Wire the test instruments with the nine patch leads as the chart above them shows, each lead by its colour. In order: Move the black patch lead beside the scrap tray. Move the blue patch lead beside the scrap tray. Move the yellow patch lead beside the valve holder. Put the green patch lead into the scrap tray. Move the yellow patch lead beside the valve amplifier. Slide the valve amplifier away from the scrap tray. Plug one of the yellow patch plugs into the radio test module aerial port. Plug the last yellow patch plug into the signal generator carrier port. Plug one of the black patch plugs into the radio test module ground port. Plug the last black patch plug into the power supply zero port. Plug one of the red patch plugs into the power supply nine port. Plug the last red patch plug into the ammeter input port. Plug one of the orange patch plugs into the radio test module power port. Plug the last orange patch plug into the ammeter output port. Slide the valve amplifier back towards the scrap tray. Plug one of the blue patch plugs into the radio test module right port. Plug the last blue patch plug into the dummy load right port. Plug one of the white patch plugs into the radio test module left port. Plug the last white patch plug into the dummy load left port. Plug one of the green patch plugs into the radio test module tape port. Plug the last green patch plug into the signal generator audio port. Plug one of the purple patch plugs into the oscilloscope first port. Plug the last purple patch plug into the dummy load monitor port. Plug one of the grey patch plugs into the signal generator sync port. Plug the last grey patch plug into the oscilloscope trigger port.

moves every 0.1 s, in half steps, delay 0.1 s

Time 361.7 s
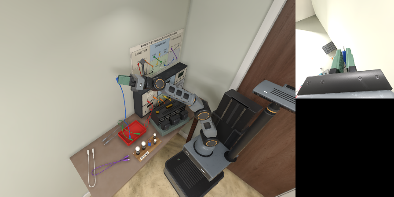C543 R467601393406472481472532590010e585662401

hold
hold
hold
hold
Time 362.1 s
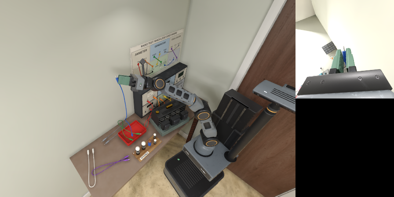C543 R467601393406472481472532590010e585662401

hold
hold
hold
hold
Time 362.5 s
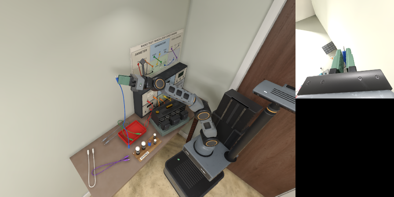C543 R467601393406472481472532590010e585662401

hold
hold
hold
hold
